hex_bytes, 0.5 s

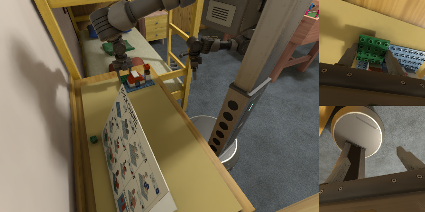R 235 644 930, 18 98 0, 14 -3 99, 110. L -227 619 857, 0 100 0, 90 0 44, 63. Base. Camera 665, -1 72 69, 100 1 0

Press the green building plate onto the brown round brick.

8008008008008008000008058007B27FA7EF7F955E800800800
